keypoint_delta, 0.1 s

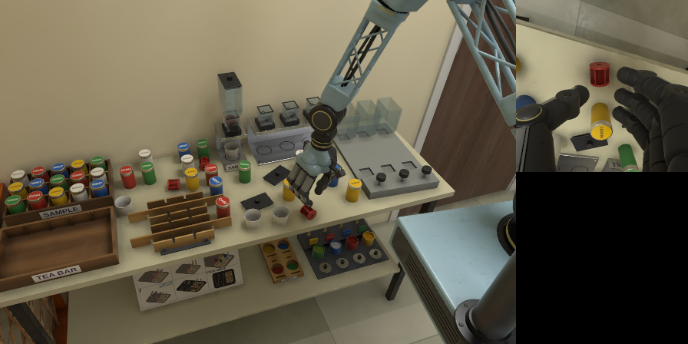R 173 854 875, -6 100 -3, -85 -7 -52, 33, tips 0 -29 176, 30 27 178, 0 27 178, -30 27 178. Base. Camera 962, 1 66 75, 100 -1 0

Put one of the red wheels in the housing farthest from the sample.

R501505501493500496502499500t500500500i500500500m500501500r500500500 B500500500
